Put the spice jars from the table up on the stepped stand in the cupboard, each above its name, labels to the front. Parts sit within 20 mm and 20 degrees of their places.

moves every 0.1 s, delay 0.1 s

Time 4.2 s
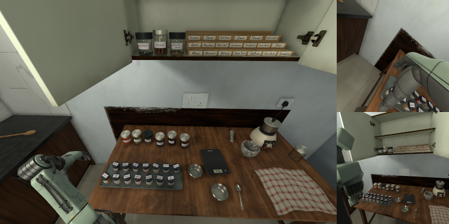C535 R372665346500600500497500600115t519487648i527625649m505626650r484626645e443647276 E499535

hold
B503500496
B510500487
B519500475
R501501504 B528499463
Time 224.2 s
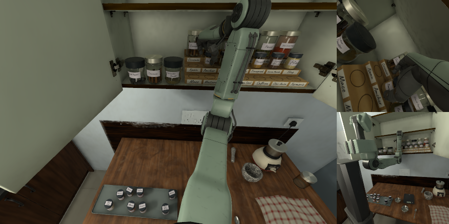C538 R543538405518583552450462578041t519515649i519597650m508553590r487549579e544583334 E524538

R484522458509495503500
R486527455508495503500
R485531457506495502500
R483534461504496501500
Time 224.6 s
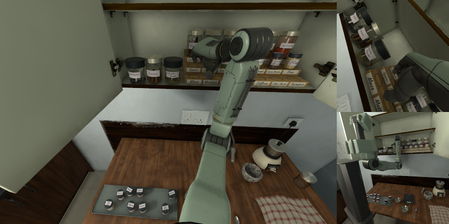C538 R535547388512576564447450569041t519515649i519597650m508553590r487549579e547602328 E524538

R483537467503497500500
R483537473501497500500
R484537481499498500500
R485536488498499499500
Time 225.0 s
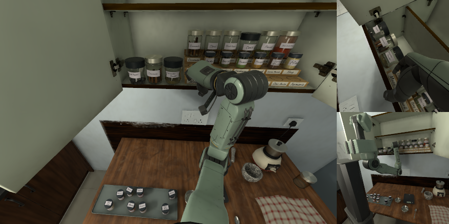C538 R528562374508571569444446563041t519515649i519597650m508553590r487549579e546621319 E524538

R483539494497500498500
R481543498496500497500
R478546503494501496500
R475547506493503495500
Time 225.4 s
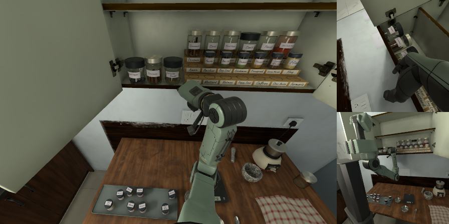C538 R520579370510573567443449564041t519515649i519597650m508553590r487549579e535636312 E524538

R473547506492504495500
R472547505492505494500
R472547503493505493500
R471547499494506493500
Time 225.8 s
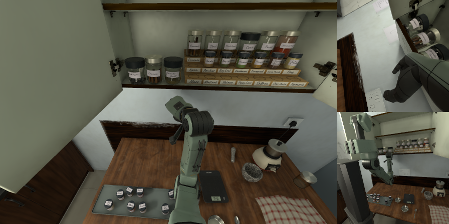C538 R509601372520579558443461573041t519515649i519597650m508553590r487549579e517649304 E524538

R471546495495506494500
R470545491497506494500
R470545488498506493500
R471545486499506493500
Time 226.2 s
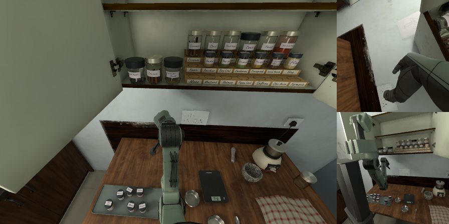C538 R497621370532581549447473580041t519515649i519597650m508553590r487549579e501660287 E524538

R471545485500505494500
R471545484500505494500
R472545484500506494500
R472545484500506494500
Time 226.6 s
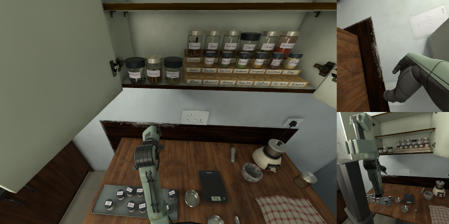C538 R485641363544578545452479585040t519515649i519597650m508553590r487549579e496668265 E524538

R471545484500505494500
R471545484500505494500
R471545485500505494500
R471545485500504494500
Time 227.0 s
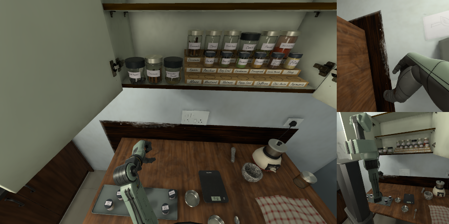C538 R472661356556573540458483589040t519515649i519597650m508553590r487549579e498671251 E524538

R471545485500504494500
R472546485500505494500
R472546486500505495500
R471545486500505495500
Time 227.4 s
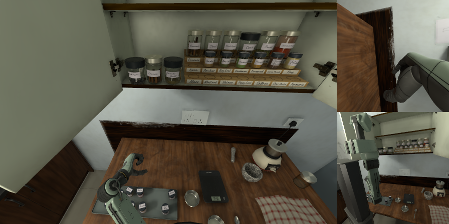C538 R460681349566566536463486592040t519515649i519597650m508553590r487549579e498671247 E524538

R471544486500504494500
R472543487500504495500
R475541489500504495500
R477539489500504495500
